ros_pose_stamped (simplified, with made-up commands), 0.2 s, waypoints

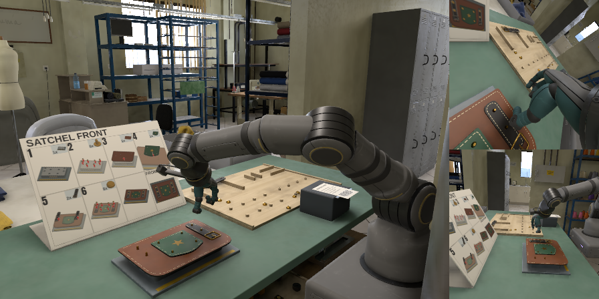R 475 198 78, 5 0 -100, 26 -97 1, 31, tips 13 10 91, 13 70 92, 5 37 62. Base. Camera -171 746 450, 70 -67 -24, -69 -72 -1
pose: {position: {x: 0.4751, y: 0.1983, z: 0.0777}, orientation: {x: 0.991, y: 0.129, z: 0.024, w: 0.003}}
gripper: {position: 0.0310}
thumb: {thumb_x: 0.0126, thumb_y: 0.0096, thumb_z: 0.0912}
index: {index_x: 0.0127, index_y: 0.0695, index_z: 0.0917}
middle: {middle_x: 0.0052, middle_y: 0.0369, middle_z: 0.0625}
base: {forward: 0.0000, left: 0.0000, turn_left: 0.000}

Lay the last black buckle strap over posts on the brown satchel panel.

pose: {position: {x: 0.5334, y: 0.1637, z: 0.0784}, orientation: {x: 0.973, y: 0.230, z: 0.013, w: 0.007}}
gripper: {position: 0.0307}
thumb: {thumb_x: 0.0126, thumb_y: 0.0095, thumb_z: 0.0913}
index: {index_x: 0.0127, index_y: 0.0694, index_z: 0.0918}
middle: {middle_x: 0.0052, middle_y: 0.0369, middle_z: 0.0626}
